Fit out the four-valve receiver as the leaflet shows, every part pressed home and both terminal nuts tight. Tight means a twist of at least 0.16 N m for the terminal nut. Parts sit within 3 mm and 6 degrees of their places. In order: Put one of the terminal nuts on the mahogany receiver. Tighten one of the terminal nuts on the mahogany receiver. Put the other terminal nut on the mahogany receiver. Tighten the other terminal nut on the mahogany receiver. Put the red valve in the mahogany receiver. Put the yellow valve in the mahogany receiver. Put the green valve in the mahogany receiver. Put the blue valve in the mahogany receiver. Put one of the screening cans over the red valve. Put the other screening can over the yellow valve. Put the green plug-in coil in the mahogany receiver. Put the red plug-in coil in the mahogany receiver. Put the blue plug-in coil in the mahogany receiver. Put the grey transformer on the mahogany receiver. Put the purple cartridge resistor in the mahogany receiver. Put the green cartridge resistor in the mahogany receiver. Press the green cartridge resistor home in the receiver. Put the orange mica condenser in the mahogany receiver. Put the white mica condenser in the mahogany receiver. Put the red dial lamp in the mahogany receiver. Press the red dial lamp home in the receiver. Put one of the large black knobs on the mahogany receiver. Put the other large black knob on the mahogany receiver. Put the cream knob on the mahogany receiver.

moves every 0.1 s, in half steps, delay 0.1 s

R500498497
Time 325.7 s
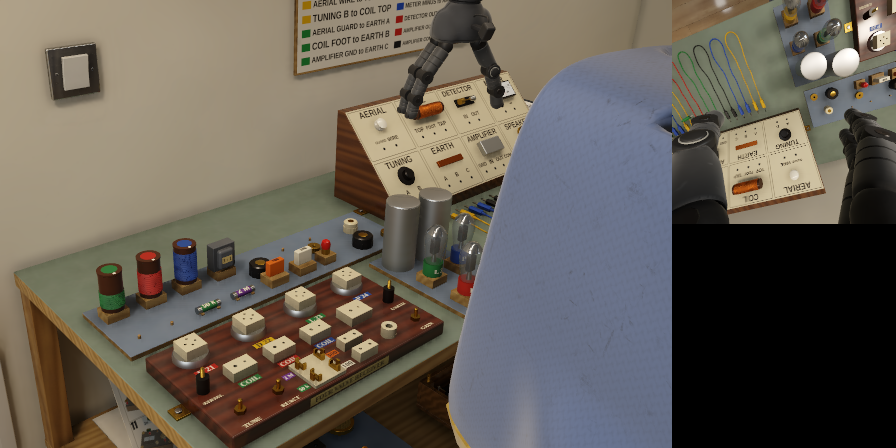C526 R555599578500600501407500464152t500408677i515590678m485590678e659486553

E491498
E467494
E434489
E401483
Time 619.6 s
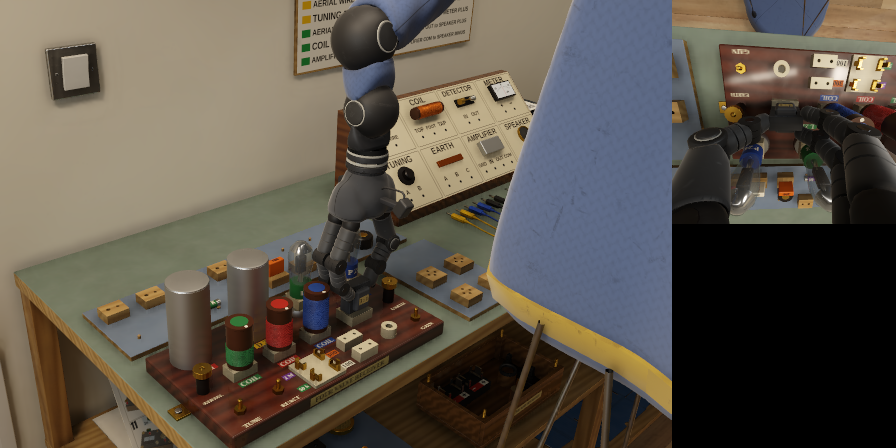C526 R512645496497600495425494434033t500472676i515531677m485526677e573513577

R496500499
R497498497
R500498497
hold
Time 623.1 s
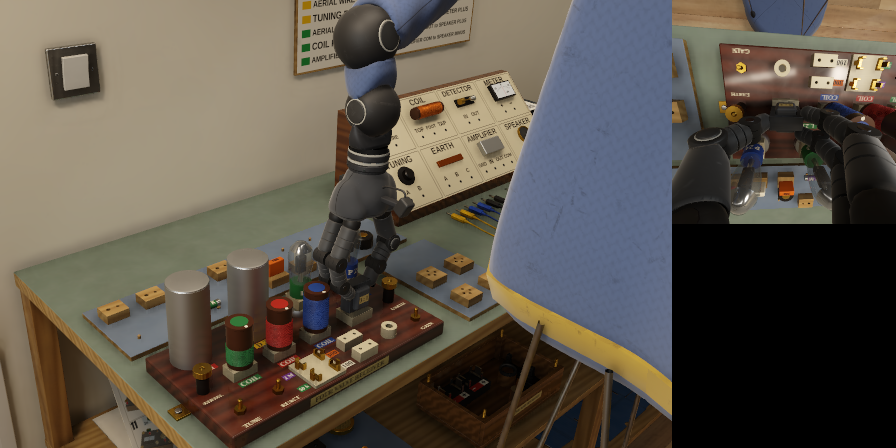C526 R512645497496600494425493434033t500472676i515531677m485526677e575514578

R500514500
R500518500
R500522500t500536482i500469489m500472489
R500524503
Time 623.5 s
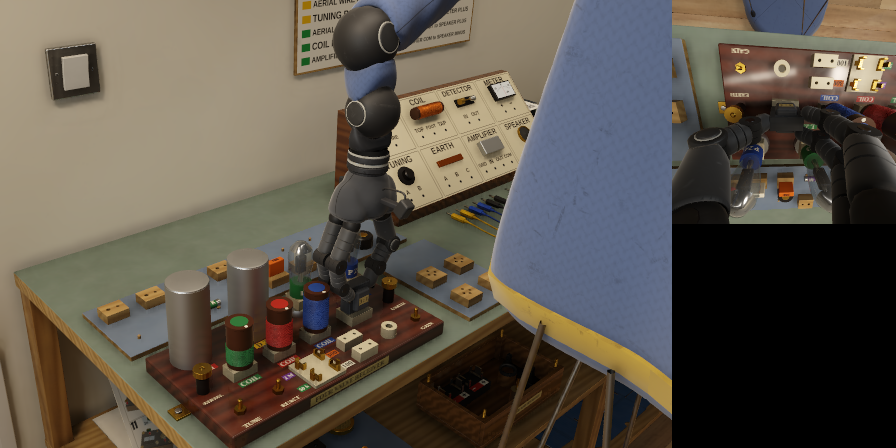C526 R512646496496600494426493434033t500473675i515532677m485527677e575515578

R499496502
hold
hold
hold
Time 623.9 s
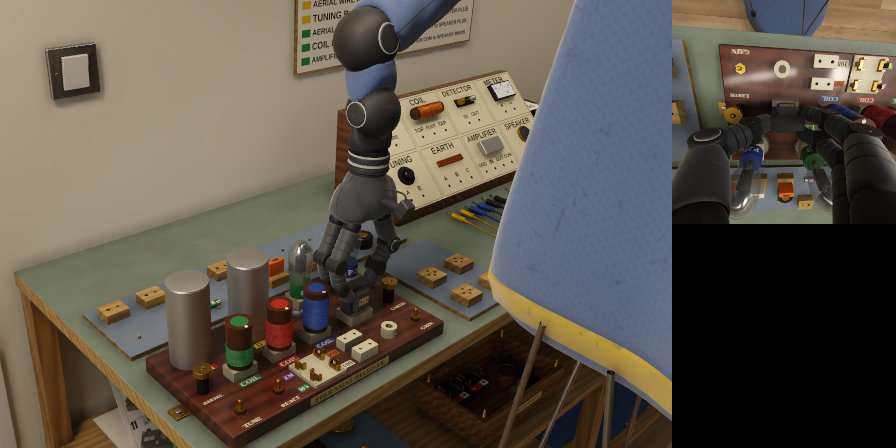C526 R512646496496600494426493434033t500474674i515533678m485527677e575515578

hold
hold
R497496503
hold
R497494503
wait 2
R499498502t500518494i500483496m500485496
R499500502t500500501i500499500m500499500
Rt500499500i500501500m500501500
Rt500498500i500502500m500502500
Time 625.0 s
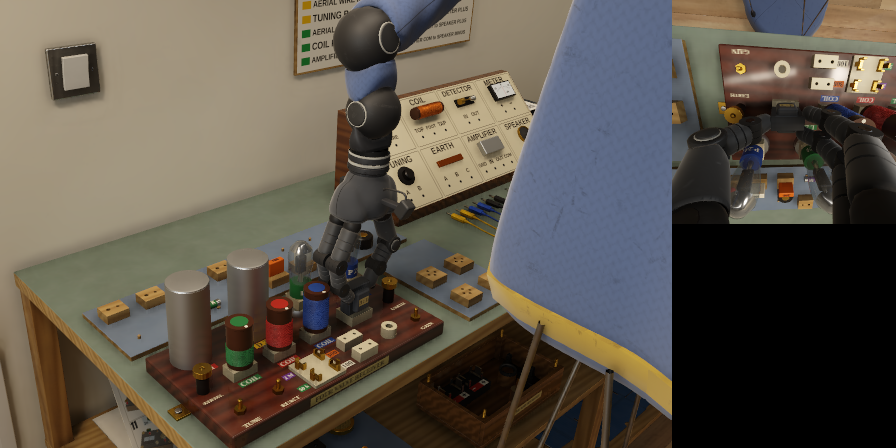C526 R512646496496600494426493434035t500473675i515534678m485528678e575515578

Rt500497500i500503500m500503500
Rt500497500m500503500
Ri500502500
R500486497
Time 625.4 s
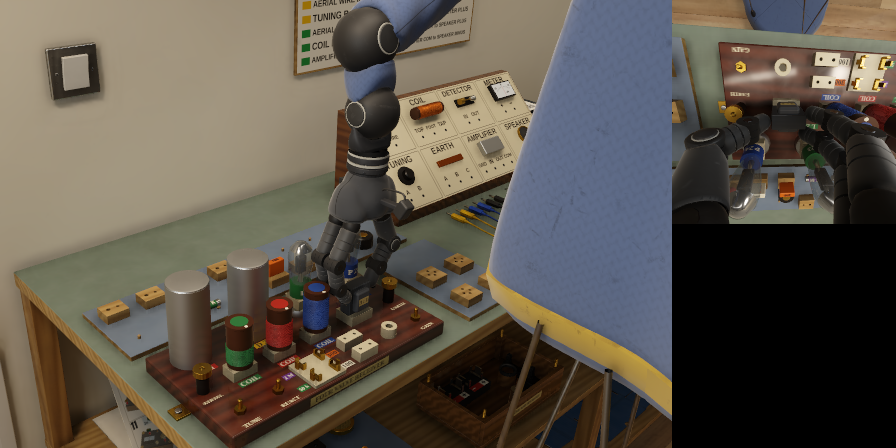C526 R512646497496600494425493434042t500470675i515538678m485532678e575515578

R498464499500498500500t500497500i500499500m500502500
R489438501500492500500t500496501i500497500m500502500e503450503
R474412507501482498500t500496501m500502500
R457404514501468498500t500497501
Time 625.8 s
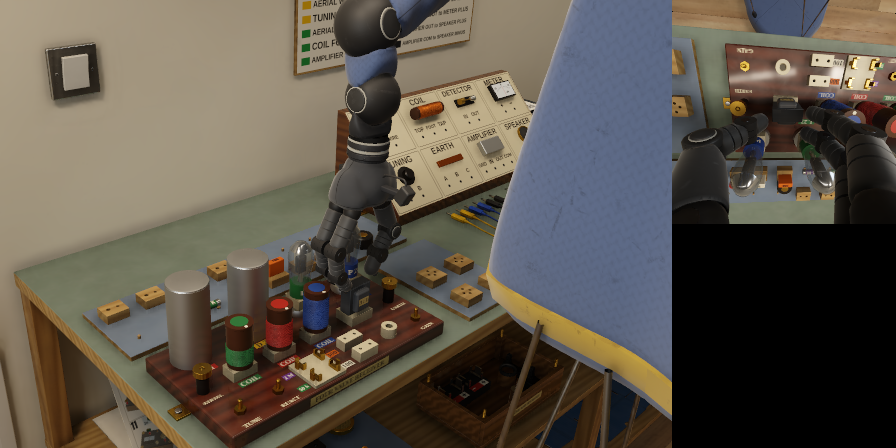C526 R511639497496600494427493432046t500467675i515537678m485534678e576510578

R442414519503450500500
R434438523504436498500t500498500e466438482
R429464522504428498500e454452477
R431486523503426500500t500499500e455468475
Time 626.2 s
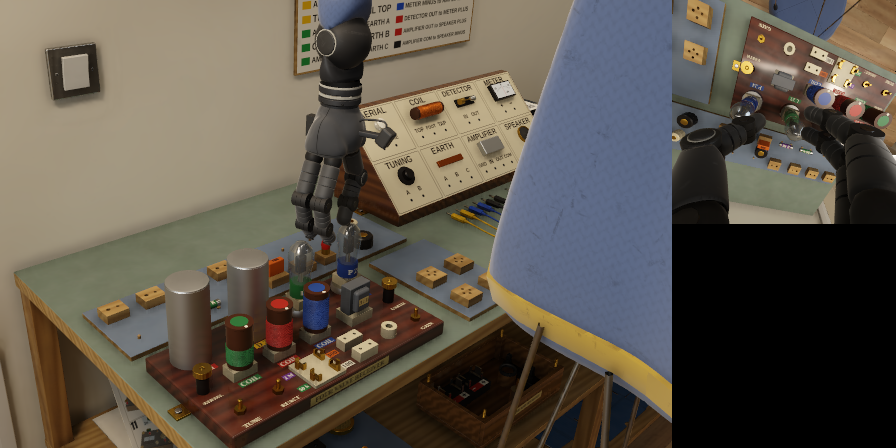C526 R500622502499600495455495411048t500464676i515536678m485535678e570494575

R435494521503424500500
R438498521504424501500
R435500521503426503500
R435524521503428503500e452500476
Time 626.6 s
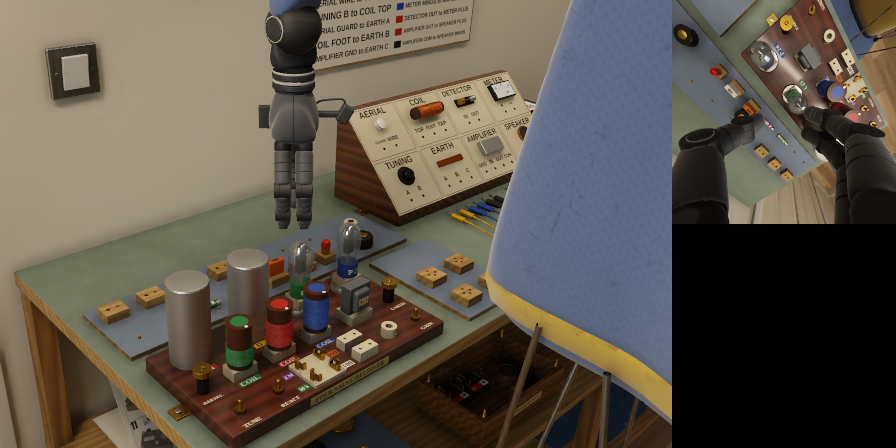C526 R485620508502600497510497401049t500463676i515535678m485535678e560488570

R437562523503434503500e448520475
R442592519502444504500e450544476
R452602517502458504500
R466590513502470504500
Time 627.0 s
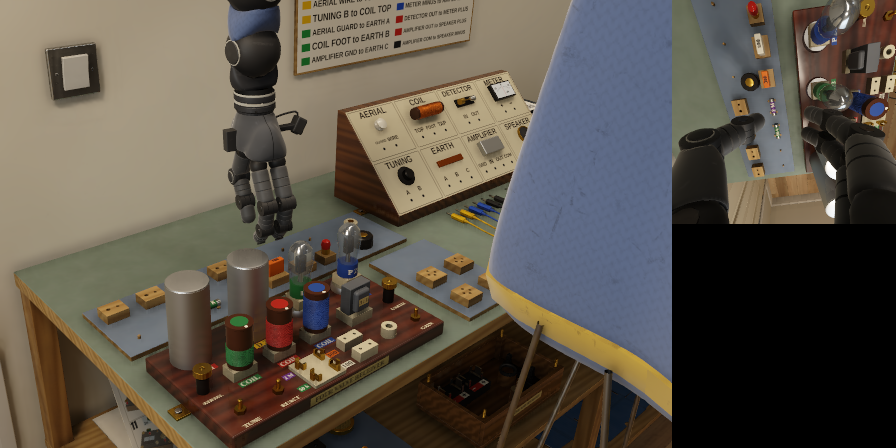C526 R472633513502600499556498417049t500463676i515535678m485535678e549491564

R479568506502484504500
R492544501502492504500
R498518499
R500504497
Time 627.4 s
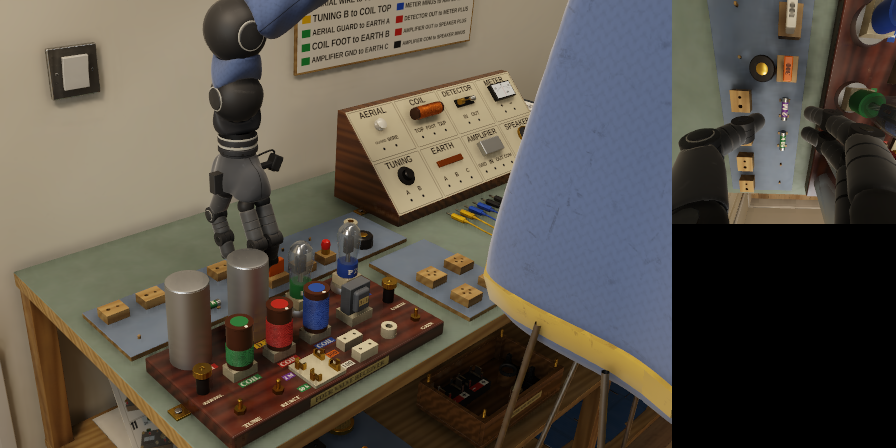C526 R466648515501600500568499427049t500463676i515535678m485535678e543501561

hold
hold
hold
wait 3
R501502496t500508500i500491500m500492500
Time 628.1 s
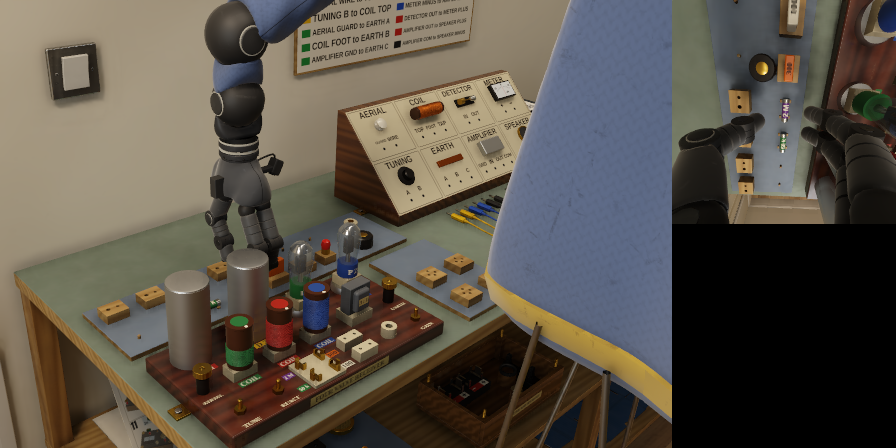C526 R466649515500600500568500427049t500463676i515535678m485535678e543502561

R501508496t500511500i500488500m500488500
R501512496t500511500i500487500m500488500
R501512496t500504499i500496499m500497499
R501510496500502500500t500515495i500488496m500488496
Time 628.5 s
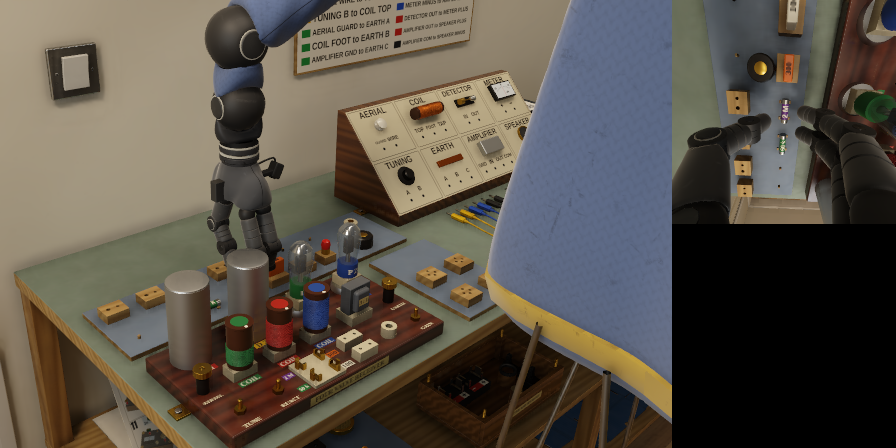C526 R466651515500600500568500427029t500473676i515525678m485525678e543503561

R502510494t500502500i500498500m500498500
R502510494t500511496i500490497m500490497
R501512496t500496503i500503502m500502502
R500512497t500504499i500496499m500497499
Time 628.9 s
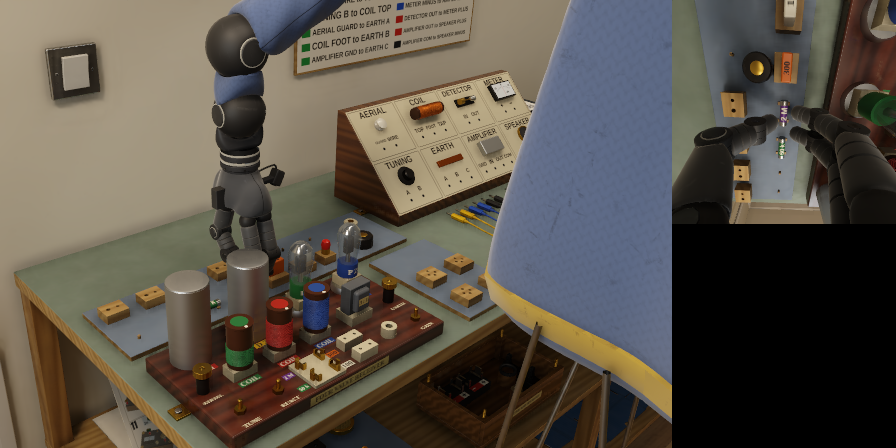C526 R466654515500600500568500426014t500481674i515518677m485518676e543506561

R500510497t500494503i500504502m500504502e493506496
R500510497t500496501i500503501
R498510496t500496502
R501514496
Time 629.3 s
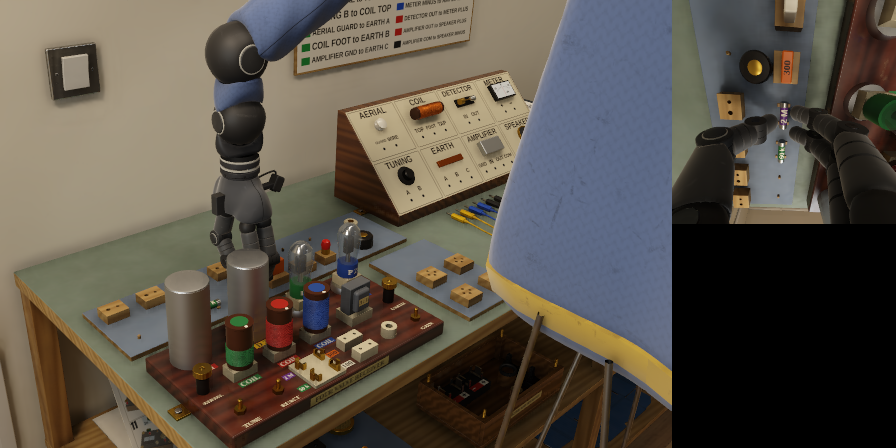C526 R466656515500600500568500426016t500479676i515518678m485519677e542506560

R500508497
R501510498
R500510497
R500510497
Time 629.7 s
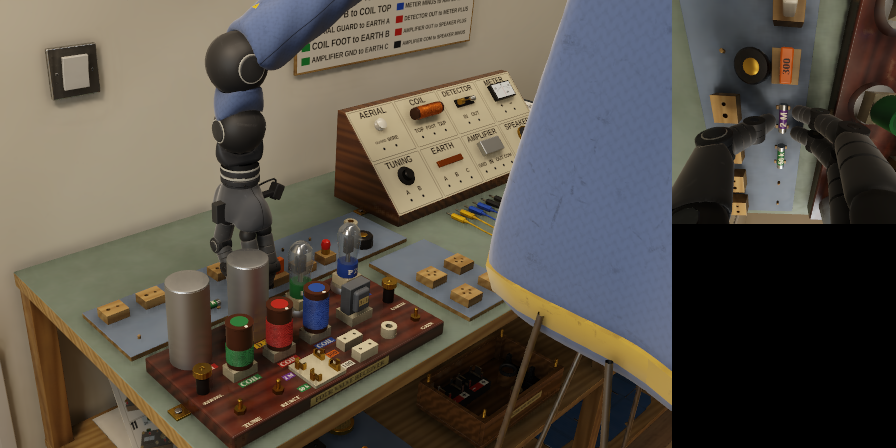C526 R467659515500600500568500426019t500478677i515520678m485520678e541509560

R500510497
hold
hold
Rt500504501i500496501m500496501
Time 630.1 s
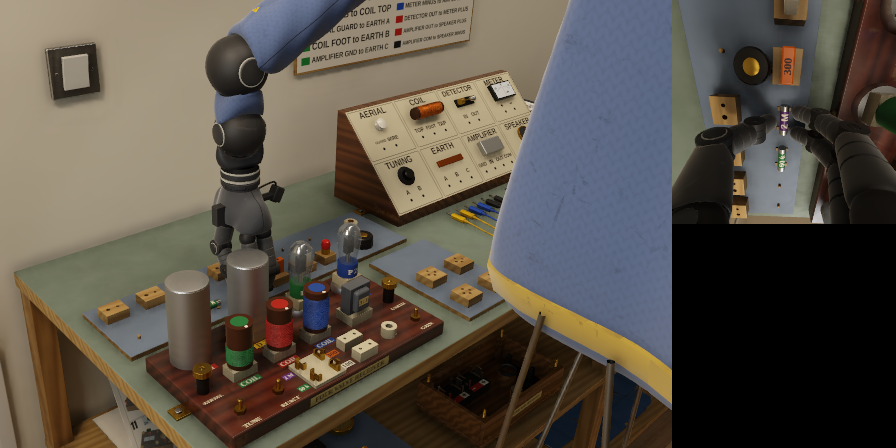C526 R466660515499600500568501426018t500479676i515520678m485520678e541510560

hold
Rt500504500i500495500m500495500
Rt500506500i500494500m500494500
Ri500494500m500494500
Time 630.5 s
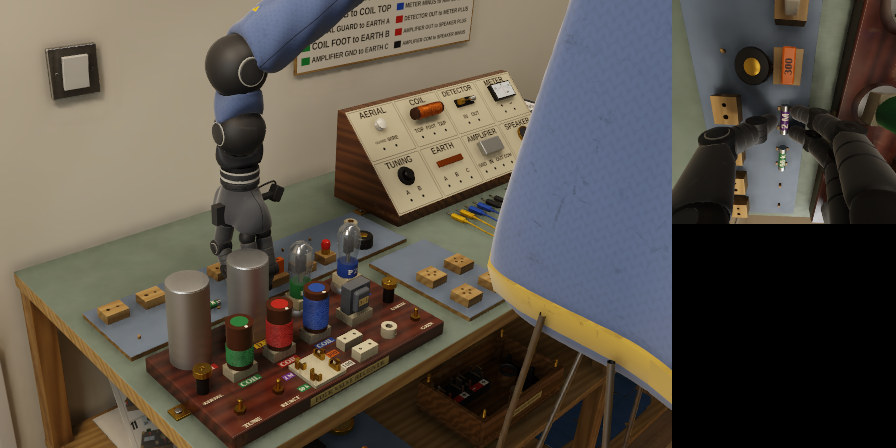C526 R466660515499600501568501426014t500480677i515518679m485517678e541510560

Rt500506500i500494500m500494500
Rt500507499i500493499m500493499
Rt500507499i500493499m500493499
Rt500504498i500497498m500496498
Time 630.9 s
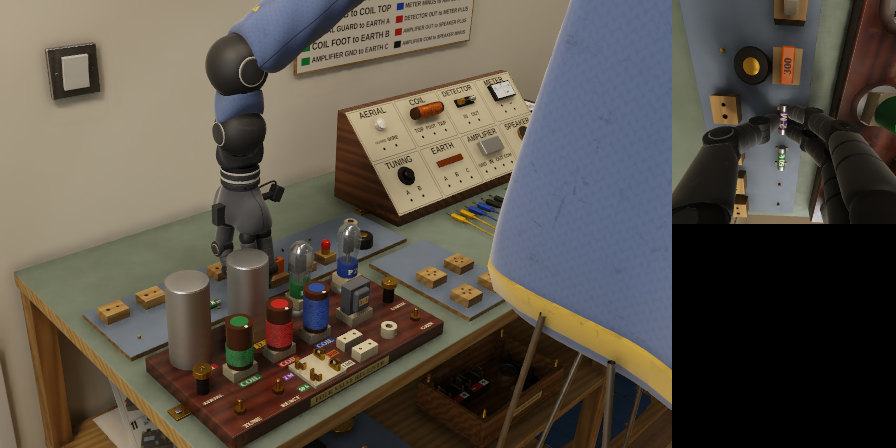C526 R466660515499600500568501426006t500484677i515513679m485513679e541510560

Rt500506497i500495497m500495497
hold
Rm500494498
hold
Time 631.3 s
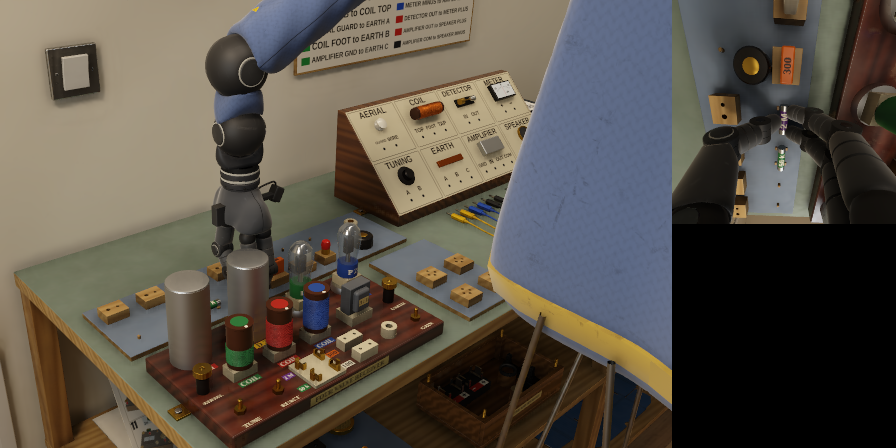C526 R466660515500600500568500427004t500486676i515513678m485513678e541510560

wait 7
R503506497
R503500497
R503496497
R501490498
R500486497i500495499
R501482496
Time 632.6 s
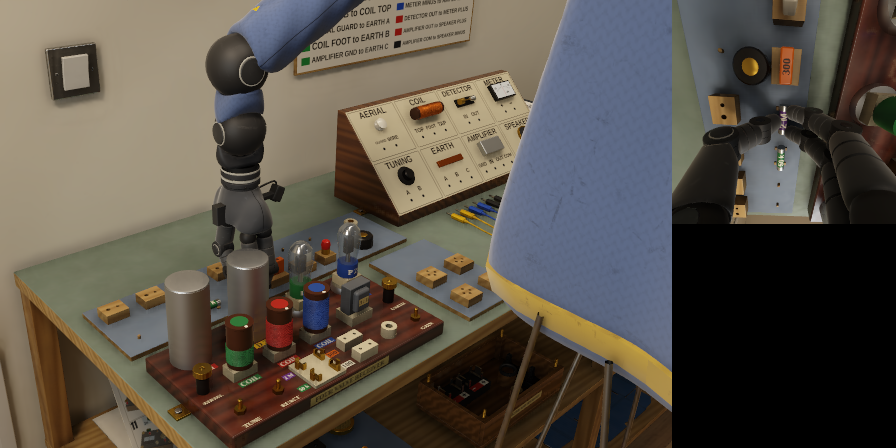C526 R467660515500600500568500426004t500485676i515512678m485512678e541509560

R501480496
R500480497501500498500
R500480497
R500482497
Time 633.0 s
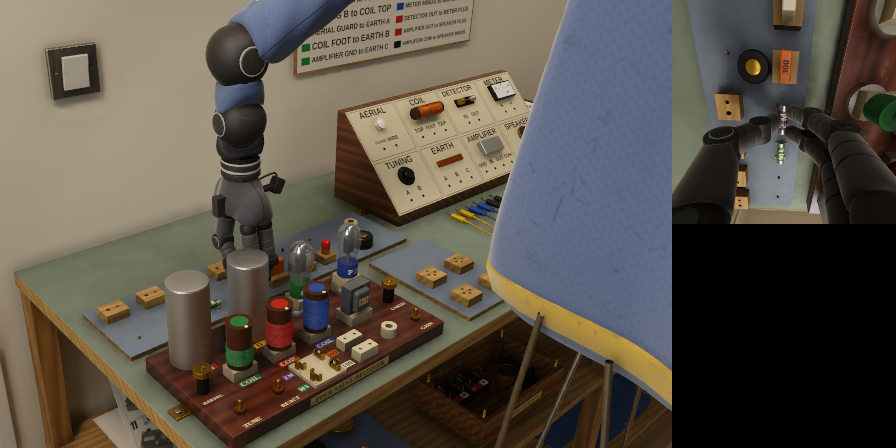C526 R467656514500600500568500426004t500485677i515512678m485512678e542507561

R500486497
hold
hold
hold
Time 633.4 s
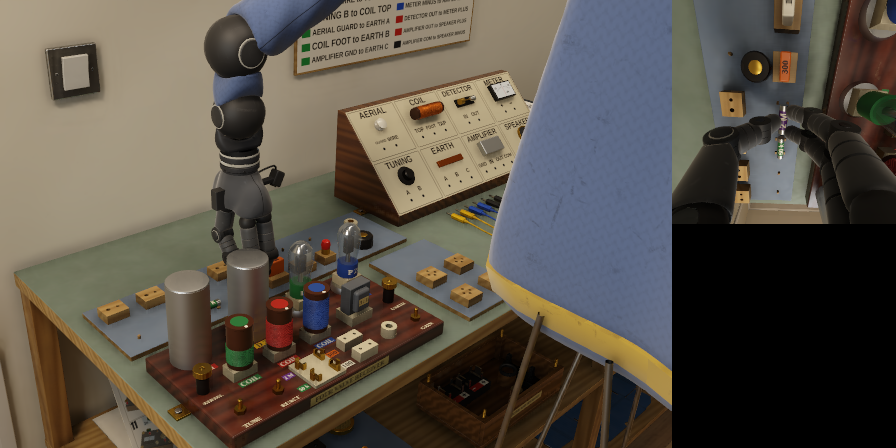C526 R467653514500600500568500426004t500485677i515512678m485512678e542505561

R502480494
R506462490502500501500
R510444482503500503500e506464502
R515432473503500503500e509454505
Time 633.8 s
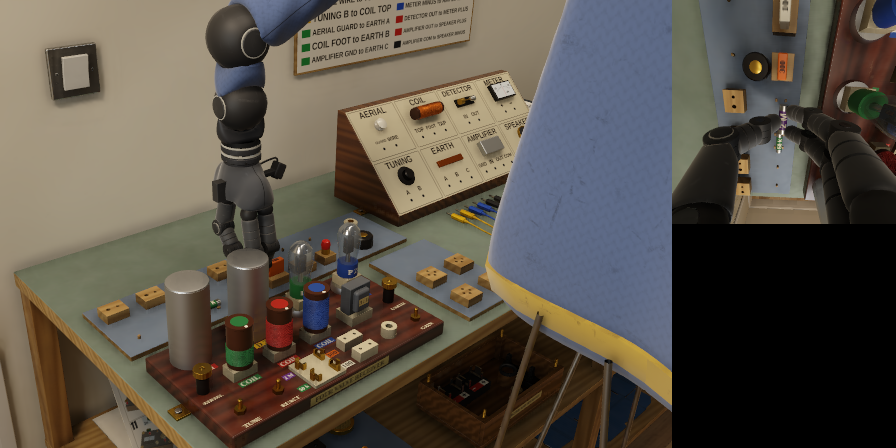C526 R467648513500600501568501426004t500485677i515512678m485512678e543503561

R520416464505500504500e512444502
R523406457506500505500e512438502
R531406448509500505500e507436495
R533404439511500509500e497430485
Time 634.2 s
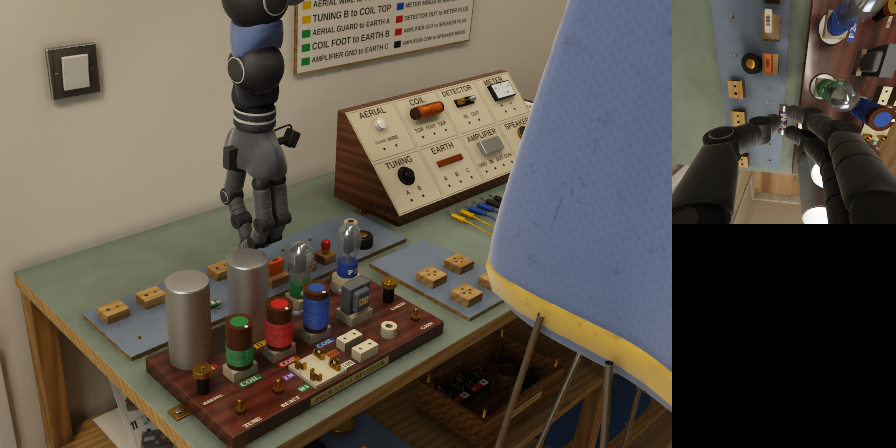C526 R472630506495600505567507427004t500485677i515512678m485512678e545491562

R550438416515502513500e476452472
R555464400520502517500e448472456
R558494397521500518500e417490430
R557512401523500516500e401516419
